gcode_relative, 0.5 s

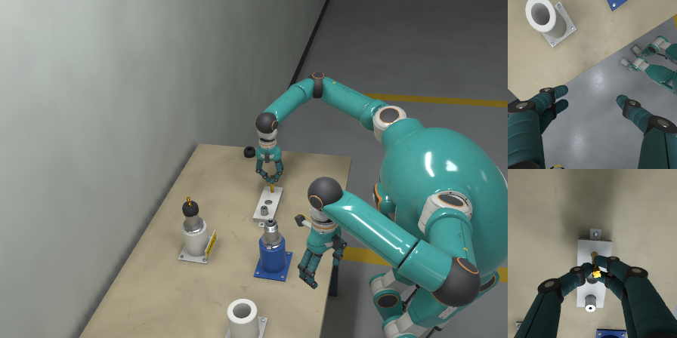R 487 -271 83, 0 -1 -100, -98 20 0, 0, tips 0 -8 146, 12 10 147, -12 7 146. L 406 345 272, 0 0 -100, -80 -60 0, 70, tips 0 44 146, 12 -43 147, -12 -43 147. Base. Camera 553 1118 1163, -1 -80 -60, -100 6 -7

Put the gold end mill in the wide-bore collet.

T1 G91 G1 X0.5 Y7.9 Z30.0 A0.0 B0.0 C1.0 S0.0
T2 G91 G1 X0.0 Y0.0 Z0.0 A0.0 B0.0 C0.0 S70.7
